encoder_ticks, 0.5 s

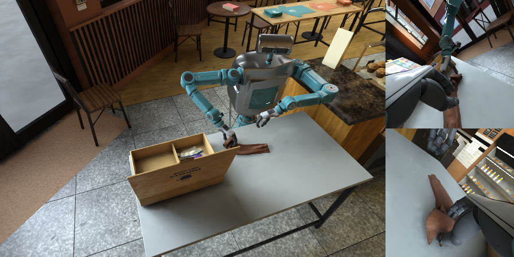R joints 76 102 -95 130 73 -13 0, 405 -345 23, 18 12 -98, 83 52 22, 49, tips 15 15 124, 21 79 125, 4 80 125. L joints 98 14 -91 107 83 -38 3, 395 -141 118, -1 -24 -97, 2 97 -24, 15, tips 15 -32 125, 21 -62 125, 4 -62 126. Torso joints 197. Base. Camera 1330 -827 1162, -69 17 -70, 25 97 -2
2910,3206,968,3527,2877,1902,2045,49,15,15,124,21,79,125,4,80,125,3168,2209,1011,3268,2989,1612,2079,15,15,-32,125,21,-62,125,4,-62,126,197,0,0,2048

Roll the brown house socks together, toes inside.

2856,3222,983,3521,2972,1981,1935,49,15,15,124,21,79,125,4,79,126,3168,2209,1011,3268,2989,1612,2080,15,15,-32,125,21,-62,125,4,-62,126,197,0,0,2048
